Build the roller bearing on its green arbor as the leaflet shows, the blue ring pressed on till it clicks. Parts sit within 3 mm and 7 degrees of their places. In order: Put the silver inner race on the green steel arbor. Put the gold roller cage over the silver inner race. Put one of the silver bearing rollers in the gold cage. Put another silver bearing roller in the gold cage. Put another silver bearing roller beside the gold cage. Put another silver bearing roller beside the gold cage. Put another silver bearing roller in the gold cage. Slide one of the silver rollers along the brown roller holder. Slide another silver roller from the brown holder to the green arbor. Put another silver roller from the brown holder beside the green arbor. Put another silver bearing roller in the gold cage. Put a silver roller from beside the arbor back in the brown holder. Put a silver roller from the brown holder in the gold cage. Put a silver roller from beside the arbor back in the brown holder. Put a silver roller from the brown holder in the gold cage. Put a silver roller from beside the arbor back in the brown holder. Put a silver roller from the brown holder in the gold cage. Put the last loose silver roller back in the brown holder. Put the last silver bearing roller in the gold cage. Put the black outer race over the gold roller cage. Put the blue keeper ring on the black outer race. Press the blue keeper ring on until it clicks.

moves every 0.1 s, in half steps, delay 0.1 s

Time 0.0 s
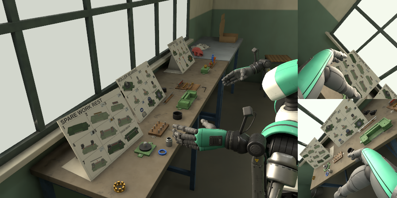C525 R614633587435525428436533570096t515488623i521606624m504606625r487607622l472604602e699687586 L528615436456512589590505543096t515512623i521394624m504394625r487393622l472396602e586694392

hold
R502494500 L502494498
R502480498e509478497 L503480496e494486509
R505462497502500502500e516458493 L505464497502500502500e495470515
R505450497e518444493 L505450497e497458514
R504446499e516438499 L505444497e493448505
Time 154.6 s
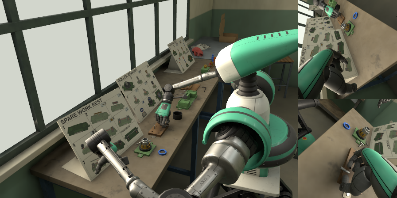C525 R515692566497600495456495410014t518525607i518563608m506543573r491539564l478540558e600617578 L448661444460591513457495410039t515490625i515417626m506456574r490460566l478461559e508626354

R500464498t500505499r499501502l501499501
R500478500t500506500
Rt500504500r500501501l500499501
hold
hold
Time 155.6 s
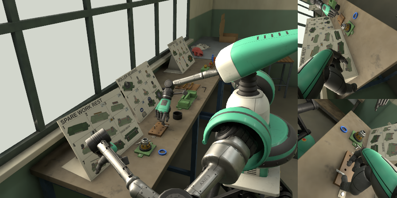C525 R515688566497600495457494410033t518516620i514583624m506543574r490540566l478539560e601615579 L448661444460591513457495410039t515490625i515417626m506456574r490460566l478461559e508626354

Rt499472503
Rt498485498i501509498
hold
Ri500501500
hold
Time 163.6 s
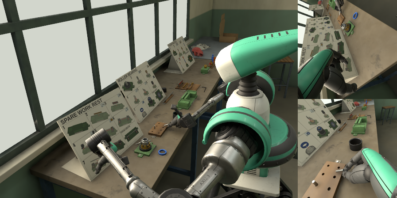C525 R521691563439571535545495589000t514542624i517553625m506543569r490541561l478540556e605643573 L448661444460591513457495410039t515490625i515417626m506456574r490460566l478461559e508626354

R500504500
Re507512495
R500502500500500502500t501501499i500498499m500500501r500500501l500500501
Rt501495500i499504500m500500504r500499503
Rt501491500i499508500m500500505r500499505l500500502
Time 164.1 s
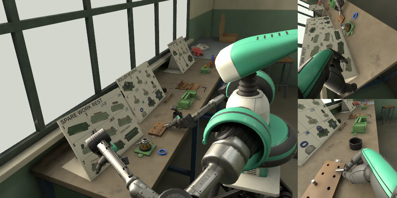C525 R521692563438570535545495589000t515540624i516553625m506543570r490541562l478540556e606645572 L448661444460591513457495410039t515490625i515417626m506456574r490460566l478461559e508626354

Ri499508500
Rt500495500m500500502l500500502
hold
hold
Rl500499501
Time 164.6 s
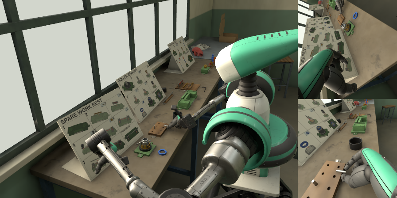C525 R521692563438570535545495589004t515533624i516561625m506543574r490540566l478540558e606645572 L448661444460591513457495410039t515490625i515417626m506456574r490460566l478461559e508626354

hold
hold
Rl501500501
hold
hold
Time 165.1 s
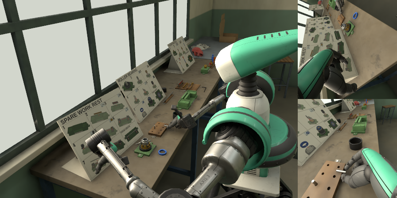C525 R521692563438570535545495589005t515533624i516561625m506543574r490540566l479539559e606645572 L448661444460591513457495410039t515490625i515417626m506456574r490460566l478461559e508626354

Rt500505500i500497500
hold
Rt500505500i500497500
Rt500504500i501496500
Rt500504500
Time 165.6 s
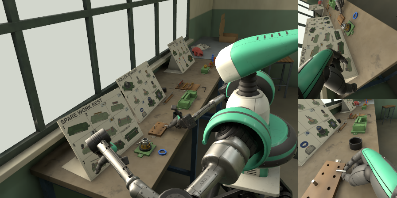C525 R521692563438570535545495589000t515537624i516558625m506543574r490540566l479539559e606645572 L448661444460591513457495410039t515490625i515417626m506456574r490460566l478461559e508626354

Rt500502499i500499499
Rt500504498i500497498m500500497r500500498l500500498
Rt500505498i500495498r500500497
Rm500500497r500500497l500500497
Ri501496499m500500497r500501497
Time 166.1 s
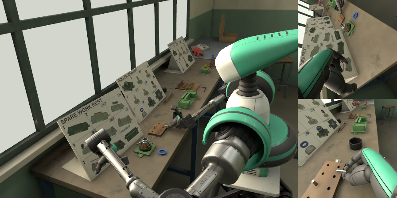C525 R521692563438570535545495589000t515538624i516557625m506544571r490540563l479540557e606645572 L448661444460591513457495410039t515490625i515417626m506456574r490460566l478461559e508626354

Rm500500497l500500498
hold
hold
hold
R500498500
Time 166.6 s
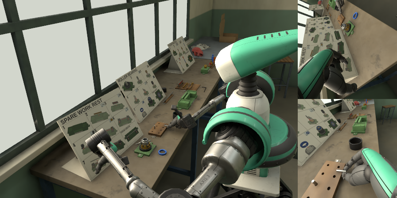C525 R521692563438570535545495589000t515539624i516557625m506544569r490541561l478540555e606645572 L448661444460591513457495410039t515490625i515417626m506456574r490460566l478461559e508626354

R500496500
R500494500e505508495
R500494500e507510493
Re505508497
hold
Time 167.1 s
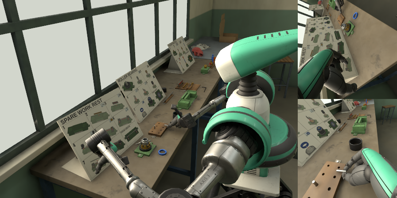C525 R521691563438571535545495589000t515539624i516557625m506544569r490541561l478540555e607646571 L448661444460591513457495410039t515490625i515417626m506456574r490460566l478461559e508626354

hold
hold
hold
Rt502505499i500496499r500500499
hold
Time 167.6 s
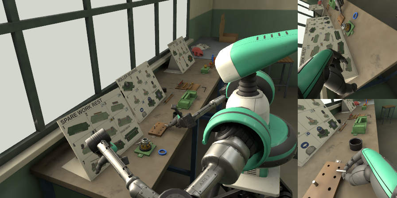C525 R521691563438570535545495589000t515539624i516557625m506544569r490541561l478540555e607646571 L448661444460591513457495410039t515490625i515417626m506456574r490460566l478461559e508626354

R500498500
hold
hold
R500484500e505502497
R500468500e507504497
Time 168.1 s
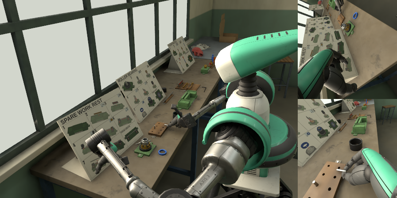C525 R521691563438571535545495589000t516539624i516557625m506544569r490541561l478540555e607646571 L448661444460591513457495410039t515490625i515417626m506456574r490460566l478461559e508626354

R502454498t500504499
R502448498
R500444500
R500444502
R498444500503494496500
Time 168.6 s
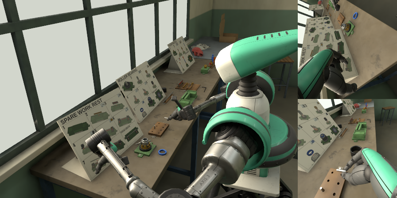C525 R521678563438571534545496589000t516539624i516557625m506544569r490541560l478540555e608645572 L448661444460591513457495410039t515490625i515417626m506456574r490460566l478461559e508626354

R497448495505484493500
R490464490511462486500
R484480485516440479500
R483492481519428473500
R481496480521424473500
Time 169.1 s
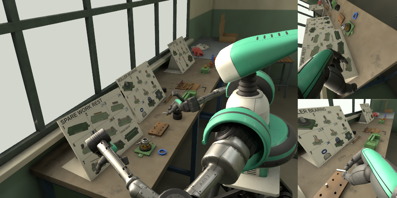C525 R518668560439577518505481598000t516539624i516557625m506544569r490541560l478540555e615634575 L448661444460591514457495410039t515490625i515417626m506456574r490460566l478461559e508626354

R479498480521422471500
R478498478521422471500
R478498478521422471500
R478498478520422471500
R476498477520420471500
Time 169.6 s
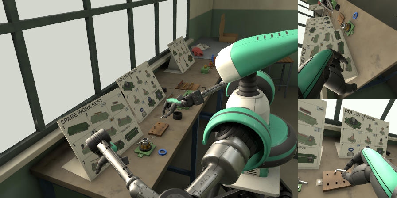C525 R513668553457590497436472572000t516539624i516557625m506544569r490541560l478540555e626622576 L448661444460591513457495410039t515490625i515417626m506456574r490460566l478461559e508626354

R476498477520420471500
R476498477521422473500
R474498475521420475500e466504508
R474498473520420479500
R476498473521418487500
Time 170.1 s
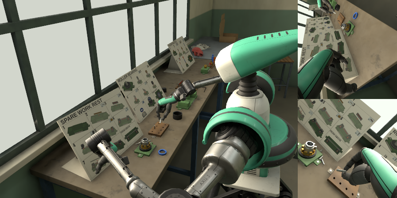C525 R508668547483598495402484506000t516539624i516557625m506544569r490541560l478540555e620622577 L448661444460591513457494410039t515490625i515417626m506456574r490460566l478461559e508626354

R479500472520416500500t499504499i501495499
R481498472518416511500
R484498475514420523500
R484500477511420530500
R486502477508420532500
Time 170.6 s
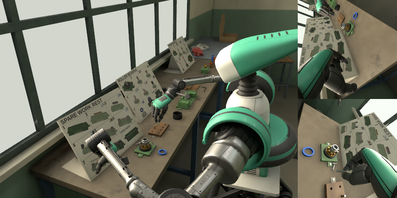C525 R502668540474596497427478436000t515538625i516557626m506544569r490541560l478540555e613626577 L448661444460591513457495410039t515490625i515417626m506456574r490460566l478461559e508626354

R484502477508422534500
R484502479508422536500
R483502481508422536500
R483502481508422534500
R481502480508422534500
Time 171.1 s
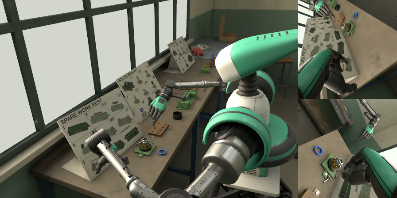C525 R497668534453586477494472404000t515538625i516557626m506544569r490541560l478540555e600636575 L448661444460591513457494410039t515490625i515417626m506456574r490460566l478461559e508626354

R479502480508422534500e414522478
R479502482510422534500e411514474
R481500482510424534500e410504471
R481502482509430530500e414498468
R482510485508446522500t501505499
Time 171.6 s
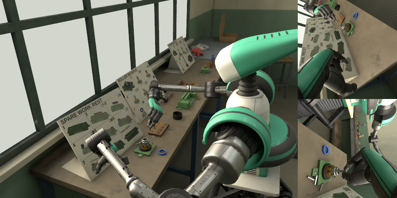C525 R493668528453574452558485420000t515538625i516557626m506544569r490541560l478540555e583640570 L448661444460591513457494410039t515490625i515417626m506456574r490460566l478461559e508626354

R486520485505466515500
R490526486504484509500
R492532486504494503500
R494530487
R496526489
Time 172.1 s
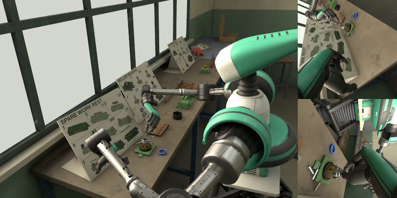C525 R490675524457571444576494435000t515539625i516557626m506544569r490541560l478540555e572641564 L448661444460591513457494410039t515490625i515417626m506456574r490460566l478461559e508626354

R497514493
hold
hold
hold
R501502496498500500500
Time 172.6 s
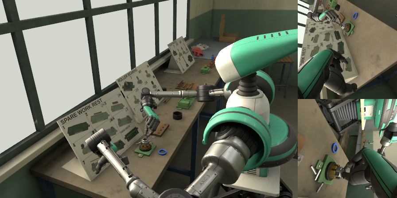C525 R489677522457572445575494435000t515539625i516557626m506544569r490541560l478540555e571642563 L448661444460591513457495410039t515490625i515417626m506456574r490460566l478461559e508626354

R499506492496500499500
R497508491
R497506493498500502500
hold
hold
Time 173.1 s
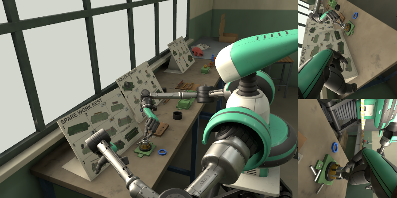C525 R489679521457570443575493435000t515539625i516557626m506544569r490541560l478540555e571643562 L448661444460591513457495410039t515490625i515417626m506456574r490460566l478461559e508626354

hold
Rt502505498
hold
R502500498
hold
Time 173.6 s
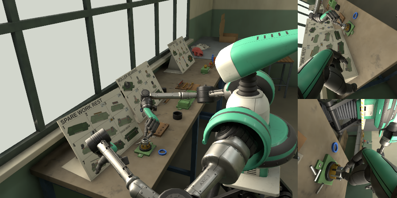C525 R489679520457570443575493435000t516539624i516557626m506544569r490541560l478540555e571643562 L448661444460591513457495410039t515490625i515417626m506456574r490460566l478461559e508626354

R502502500
R500502500
R500502500
R500502500
R500504500
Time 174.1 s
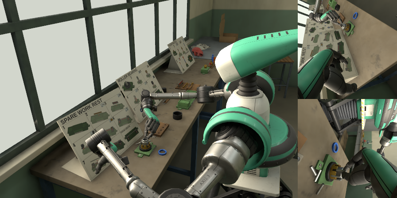C525 R489679520457570443575493435000t516539624i516557626m506544569r490541560l478540555e571644562 L448661444460591513457495410039t515490625i515417626m506456574r490460566l478461559e508626354

R500506500
hold
R500504500t499503499
hold
hold
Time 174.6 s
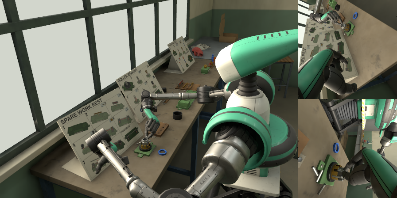C525 R489680521457570443575493435000t516540624i517555625m506544569r490541560l478540555e571644562 L448661444460591513457494410039t515490625i515417626m506456574r490460566l478461559e508626354

hold
Rt500501500i500499500
Rt501500500i500501500
Rt500499500
Rt500499500i500502500
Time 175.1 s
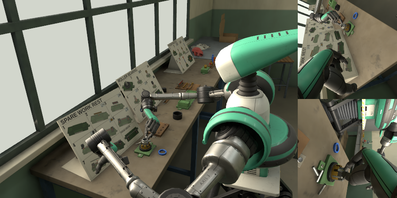C525 R489680521457570443575493435000t517539624i517556625m506544569r490541560l478540555e571644562 L448661444460591513457495410039t515490625i515417626m506456574r490460566l478461559e508626354

R500500498i500501500
hold
hold
R500500500500498500500
R498498500500494500500t500500499
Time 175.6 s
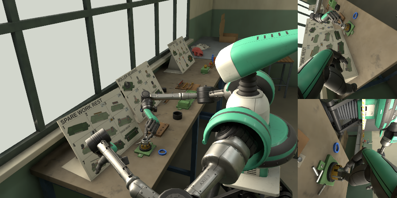C525 R489680521457570443576493435000t516538624i517557625m506544569r490541560l478540555e571644562 L448661444460591513457495410039t515490625i515417626m506456574r490460566l478461559e508626354

R498498500500490500500
R498498498500490500500
R496498497500488500500
R496496499500488500500
R496496499500488500500
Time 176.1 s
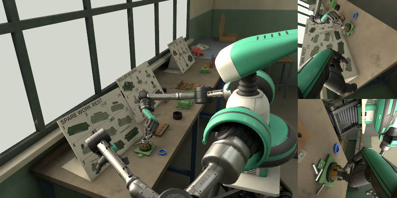C525 R489680520463570439582493443000t516538623i517557625m506544569r490541560l478540555e566643559 L448661444460591513457494410039t515490625i515417626m506456574r490460566l478461559e508626354

R496498497500488500500t499501500
R498498498500488498500
R498498500500492498500
R498498500500496500500
R500500500t500502500
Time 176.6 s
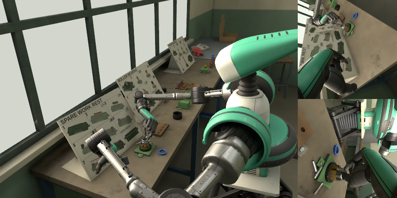C525 R488680520469570436586492450000t516538624i517557625m506544569r490541560l478540555e562641556 L448661444460591513457495410039t515490625i515417626m506456574r490460566l478461559e508626354

hold
Ri499499499
hold
hold
Rt501502500i500499500
